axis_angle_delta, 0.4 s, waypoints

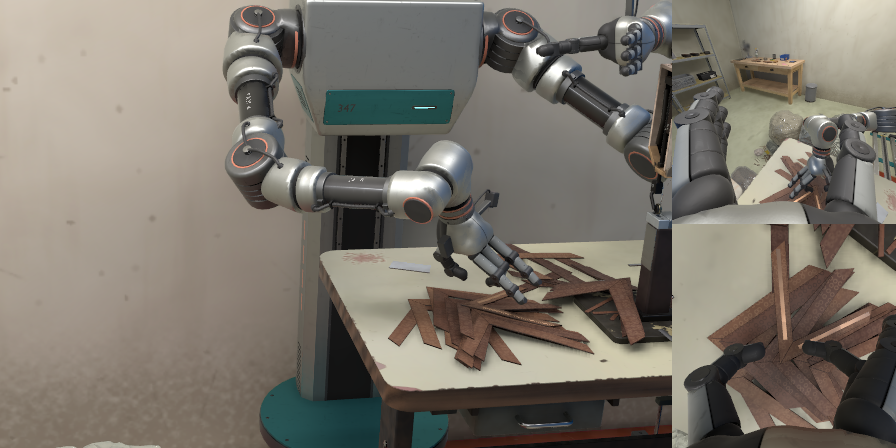R 566 50 53, -19 39 -90, 81 59 9, 39, tips 0 -29 129, 23 102 129, 0 27 130, -23 102 129. L 619 170 452, 53 -84 -7, -84 -52 -12, 126, tips 0 76 145, 23 -74 147, 0 -74 147, -23 -74 147. Camera 2204 -585 772, -92 22 -34, 21 98 5

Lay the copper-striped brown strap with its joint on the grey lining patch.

right position: -0.4 1.0 -1.5; rotation: -0.09 0.29 0.95 0.3; gripper: 3.4; thumb: 0.0 0.2 0.0; index: 0.0 -0.1 0.1; middle: 0.0 -0.3 0.0; ring: 0.0 -0.1 0.1
left position: 0.0 0.0 0.0
